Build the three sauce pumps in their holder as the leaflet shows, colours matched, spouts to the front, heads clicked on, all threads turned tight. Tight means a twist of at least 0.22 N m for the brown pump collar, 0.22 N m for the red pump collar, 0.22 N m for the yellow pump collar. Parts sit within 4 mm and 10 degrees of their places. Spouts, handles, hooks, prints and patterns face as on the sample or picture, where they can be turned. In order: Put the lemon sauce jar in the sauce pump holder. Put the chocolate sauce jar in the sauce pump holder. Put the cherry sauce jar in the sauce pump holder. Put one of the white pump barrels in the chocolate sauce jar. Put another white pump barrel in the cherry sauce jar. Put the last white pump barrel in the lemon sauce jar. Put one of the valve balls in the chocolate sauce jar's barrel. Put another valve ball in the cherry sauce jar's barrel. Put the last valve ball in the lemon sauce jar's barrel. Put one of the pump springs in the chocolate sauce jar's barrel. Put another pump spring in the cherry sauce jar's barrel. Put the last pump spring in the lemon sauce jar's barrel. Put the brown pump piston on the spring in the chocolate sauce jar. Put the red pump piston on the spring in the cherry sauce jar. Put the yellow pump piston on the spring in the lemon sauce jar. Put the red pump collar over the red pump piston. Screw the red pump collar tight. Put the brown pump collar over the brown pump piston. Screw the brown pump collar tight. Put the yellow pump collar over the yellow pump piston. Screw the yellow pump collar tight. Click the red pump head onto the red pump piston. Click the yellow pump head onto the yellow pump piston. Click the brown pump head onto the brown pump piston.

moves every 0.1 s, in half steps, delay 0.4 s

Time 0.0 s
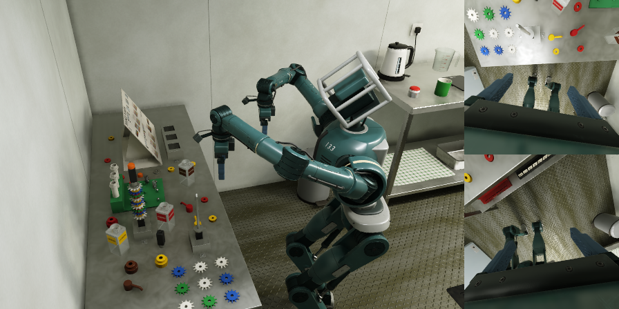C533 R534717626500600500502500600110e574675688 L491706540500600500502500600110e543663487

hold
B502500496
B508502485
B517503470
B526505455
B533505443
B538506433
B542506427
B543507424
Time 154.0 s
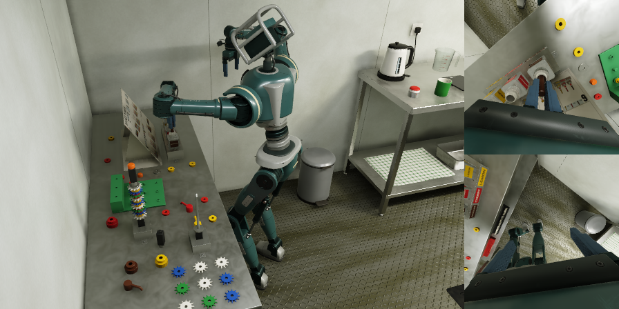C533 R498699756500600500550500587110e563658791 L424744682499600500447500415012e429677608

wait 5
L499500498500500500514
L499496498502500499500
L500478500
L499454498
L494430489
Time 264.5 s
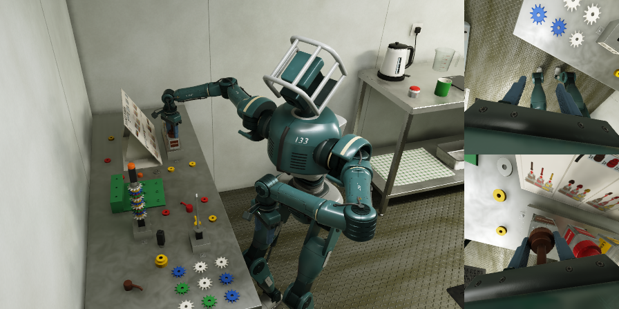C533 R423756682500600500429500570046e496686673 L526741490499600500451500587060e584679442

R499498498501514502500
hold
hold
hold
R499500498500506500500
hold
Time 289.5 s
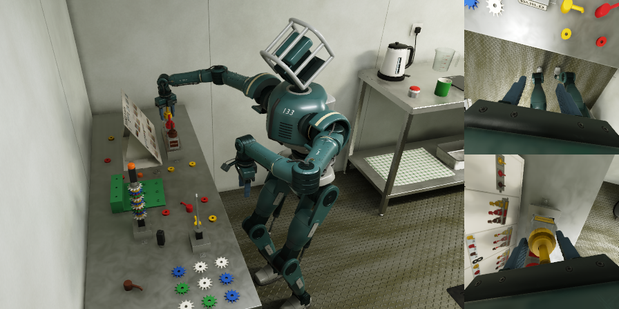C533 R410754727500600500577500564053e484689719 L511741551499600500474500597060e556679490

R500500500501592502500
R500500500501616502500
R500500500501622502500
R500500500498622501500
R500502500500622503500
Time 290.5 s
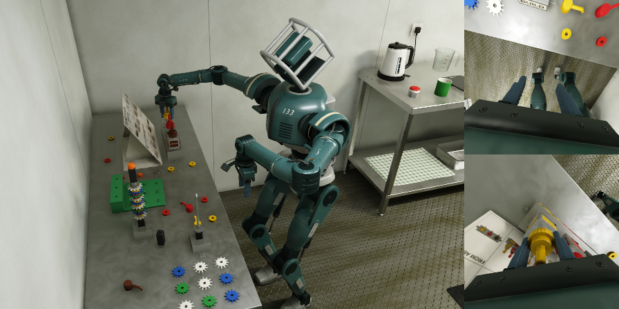C533 R410754727500600500588500452046e484689719 L511741551499600500474500597060e556679490

R499500498501620502500
R499500498501622502500
R500500500501622502500
R500500500501622502500
R500502500500622503500
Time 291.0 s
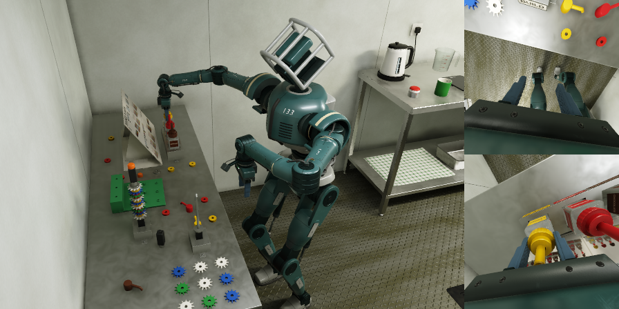C533 R410754727500600500499500400046e484689719 L511741551499600500474500597060e556679490

R500500500501622502500
R501500502501622502500
R501500502501620502500
R501502502501622502500
R500502500500622500500
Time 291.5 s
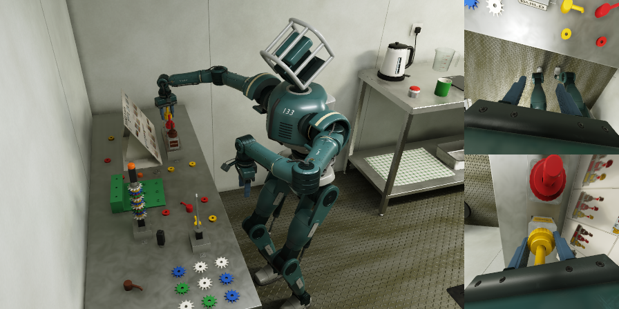C533 R410754727500600500411500455046e484690719 L511741551499600500474500597060e556679490

R500502500500622500500
R500502500500622500500
R501502502500614500511e498494501
R501500502502574499500
R500500500502530499500
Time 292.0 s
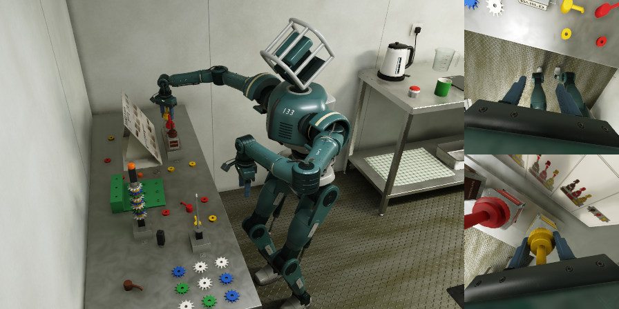C533 R410754727499600500418500557046e484690719 L511741551499600500474500597060e556679490

hold
R500500500500492500500
R500500500499452498500
R500500500499408498500
R499500498499384498500
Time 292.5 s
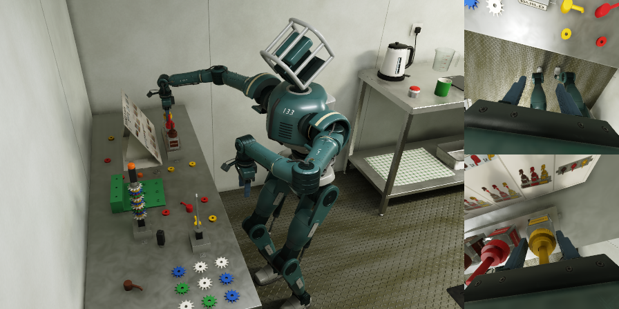C533 R410755727500600500481500598057e484689719 L511741551499600500474500597060e556679490

R500498500499378498500
R500500500499380498500
R500500500500380500500
R500500500500378500500
R500500500499380498500
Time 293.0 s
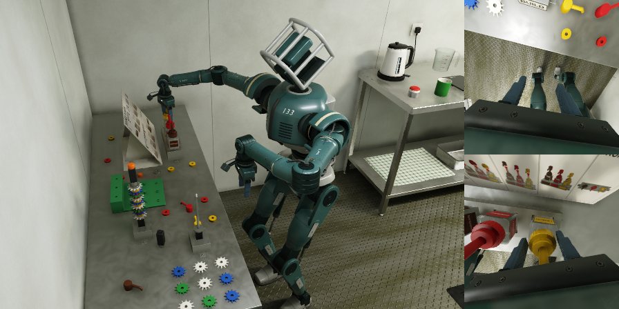C533 R410755727500600500433500574057e484689719 L511741551499600500474500597060e556679490

R500500500499378498500
R500500500499378498500
R500500500500380500500
R500500500500382500500
R500500500500380500500
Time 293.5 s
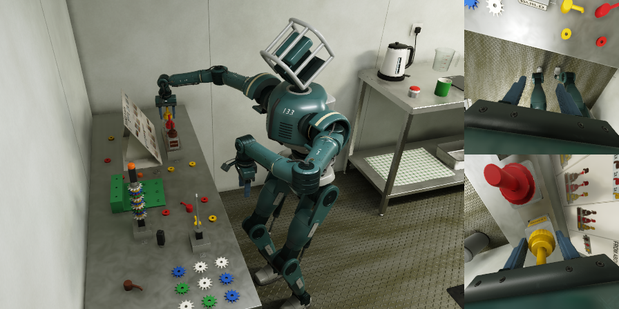C533 R410755727500600500403500477057e484689719 L511741551499600500474500597060e556679490

R500500500499378498500
R500500500500378497500
R500500500502380499500
R500500500500380500500
R500500500499378498500
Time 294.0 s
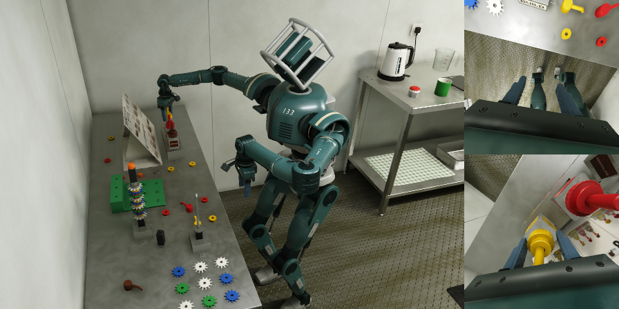C533 R410755727500600500474500403057e484689719 L511741551499600500474500597060e556679490

R500500500499380498500
R500500500499380498500
R500500500499378498500
R500500500499378498500
R500500500500378500500
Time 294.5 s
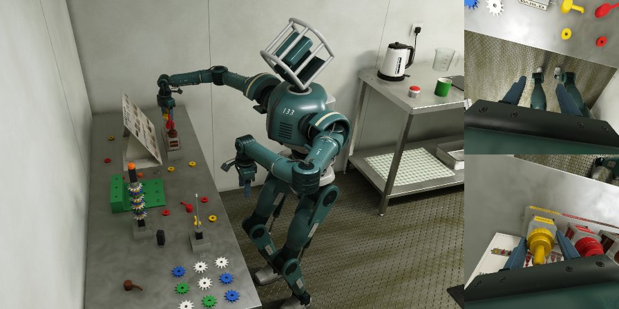C533 R410755727500600500573500432057e484690719 L511741551499600500474500597060e556679490

R500500500500388500500e500492503
R500500500502428499500
hold
hold
hold
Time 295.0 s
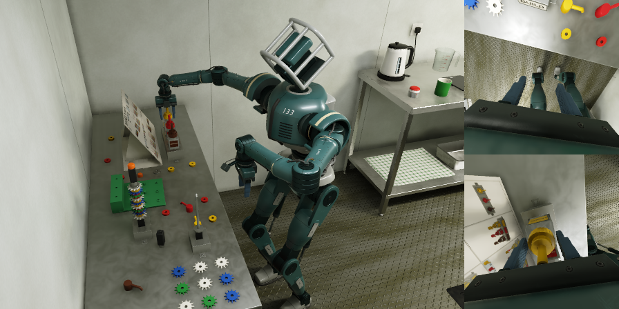C533 R410755727500600500591500542057e484689719 L511741551499600500474500597060e556678490

R500500500500500500483
hold
hold
hold
R500500500500508500500
R500500500498548501500
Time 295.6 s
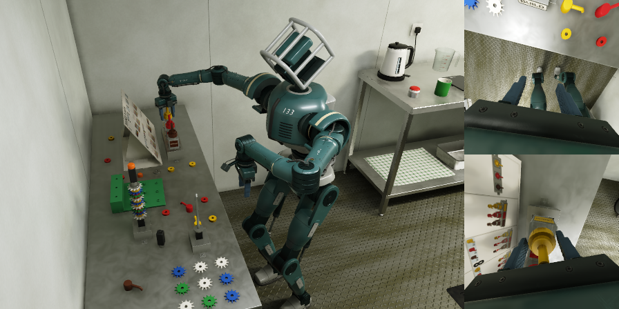C533 R410755727500600500580500560057e484689719 L511741551499600500474500597060e556678490

R500500500498592501490
R500500500500614500500
R500502500501618502500
R500502500501622502500
R500500500501622502500
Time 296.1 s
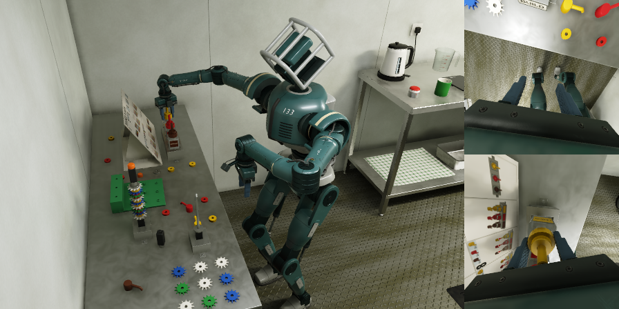C533 R410755727500600500587500549047e484689719 L511741551499600500474500597060e556678490

R500502500501622502500
R501502502501618502500
R501502502501620502500
R501502502501622502500
R501502502501622502500
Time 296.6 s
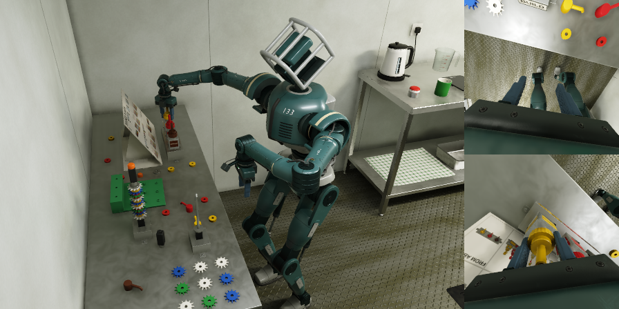C533 R410755727500600500586500449047e484689719 L511741551499600500474500597060e556678490

R501502502500620500500
R500502500502620499500
R502502499502620499500
R502502499502622499500
R503502500500622500500
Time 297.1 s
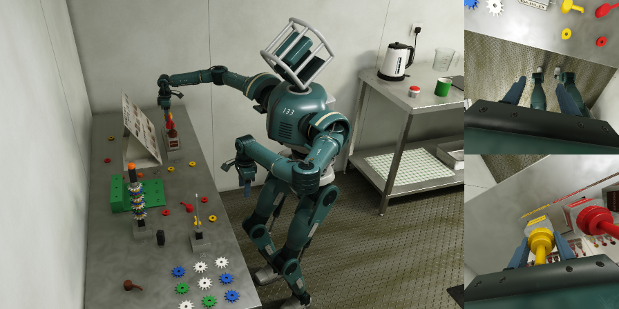C533 R410755727499600499497499400047e484689719 L511741551499600500474500597060e556678490

R502502499500622500500
R502502499500620500500
R502502499500620500500
R502502499499620498500
R502502499499620498500
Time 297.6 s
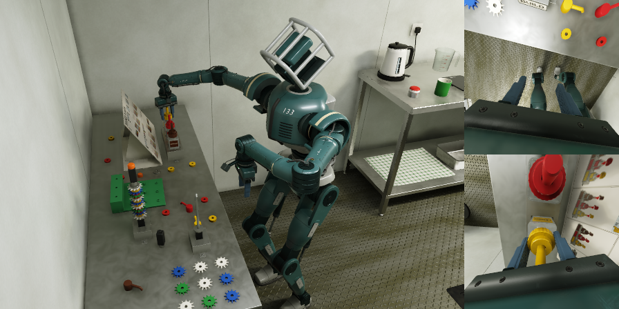C533 R410755727499600500406499465047e485689719 L511741551499600500474500597060e556678490

R502502499499620498500
R502502499500620500500e496494501
R502502499500612500510
R500502500500574500500
R500502500499530498500
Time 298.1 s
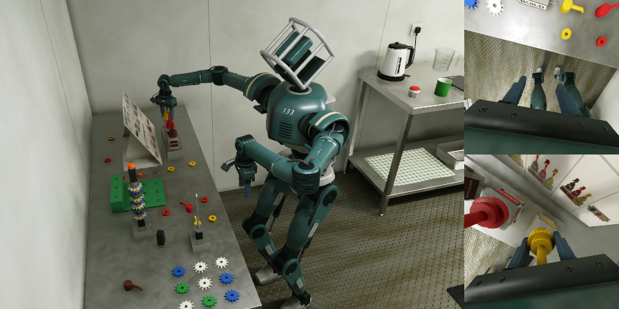C533 R410755727499600500418499557047e484690719 L511741551499600500474500597060e556678490

hold
R500498500500492500500
R500498500500452500500
R500500500500408500500
R500500500499386498500
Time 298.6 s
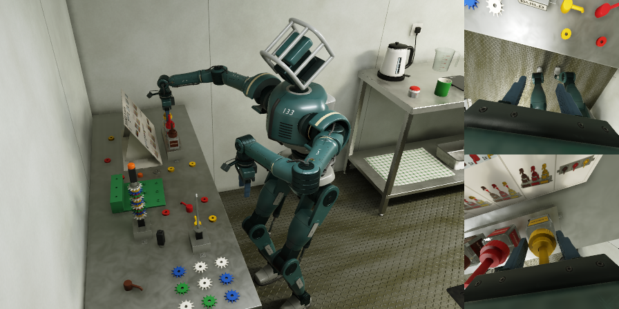C533 R410755727500600500480500598057e484689719 L511741551499600500474500597060e556679490

R500500500499380498500
R500500500499378498500
R500500500500380500500
R500500500500380500500
R498500501502378499500
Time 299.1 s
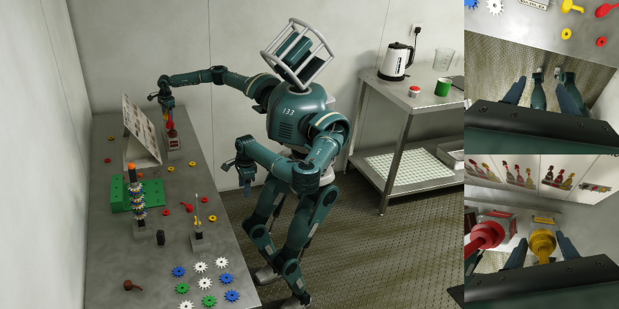C533 R410755727500600500433500574057e484689719 L511741551499600500474500597060e556679490

R498500501502378499500
R500500500499380498500
R500500500499380498500
R500500500499380498500
R500500500499382498500
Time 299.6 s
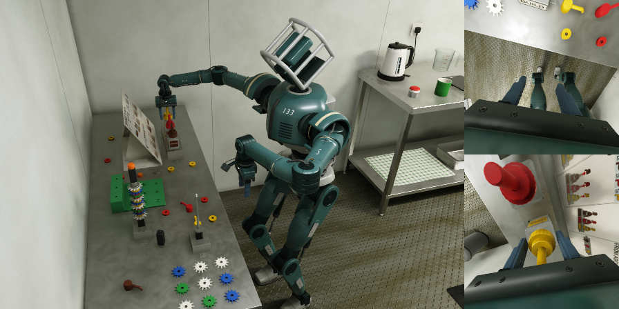C533 R410755727500600500403500475057e484689719 L511741551499600500474500597060e556679490

R500500500499380498500
R500500500500378500500
R500500500500380500500
R500500500500380500500
R500500500499380498500
